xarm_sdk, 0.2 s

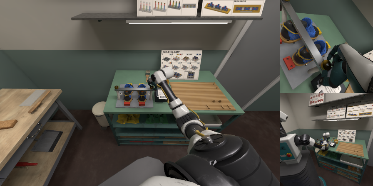R 545 -434 151, 0 1 -100, 100 0 0, 19, tips 17 23 107, 18 70 108, 7 45 69, -10 41 62, -22 41 56. Base. Head -30 45. Camera 62 -46 710, 61 -35 -71, -50 -87 0
arm.set_servo_cartesian([544.6, -434.3, 151.2, -179.8, -0.4, 89.7])
arm.set_gripper_position(171)
arm.move_thumb(16.5, 23.2, 107.0)
arm.move_index(17.5, 70.5, 107.9)
arm.move_middle(6.6, 44.5, 69.1)
arm.move_ring(-10.1, 40.6, 62.0)
arm.move_little(-21.9, 41.1, 55.8)
base.move(0.0, 0.0, 0.0)
head.move(-30.0, 44.9)

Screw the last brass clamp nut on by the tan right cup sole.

arm.set_servo_cartesian([544.8, -434.6, 150.9, -179.8, -0.4, 89.6])
arm.set_gripper_position(163)
arm.move_thumb(5.2, 24.3, 107.0)
arm.move_index(28.3, 68.9, 107.9)
arm.move_middle(6.6, 44.5, 68.4)
arm.move_ring(-10.2, 41.1, 61.7)
arm.move_little(-21.5, 41.2, 55.4)
base.move(-0.1, -0.1, 0.0)
head.move(-29.9, 44.9)
